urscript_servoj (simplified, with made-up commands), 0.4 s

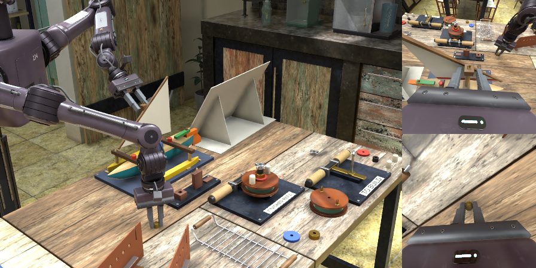R joints 92 25 -124 58 -62 18 8, 606 -255 817, 0 0 -100, -88 -48 0, 17. L joints 127 57 -124 138 -36 -26 -50, 483 79 1058, 67 -41 -61, -52 -85 0, 34. Torso joints 718. Base. Camera 976 -1449 1677, -17 89 -42, 98 17 -3
right: servoj([1.6123, 0.4388, -2.1664, 1.0157, -1.0814, 0.3200, 0.1480])
right: rq_move(215)
left: servoj([2.2139, 0.9908, -2.1646, 2.4086, -0.6309, -0.4509, -0.8679])
left: rq_move(175)
set_torso([0.718])
set_base([0.000, 0.000, 0.0000])

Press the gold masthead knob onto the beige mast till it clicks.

right: servoj([1.6149, 0.4424, -2.1661, 1.0197, -1.0833, 0.3196, 0.1469])
right: rq_move(255)
left: servoj([2.2185, 0.9962, -2.1634, 2.4142, -0.6364, -0.4488, -0.8651])
set_base([0.000, 0.000, -0.0001])
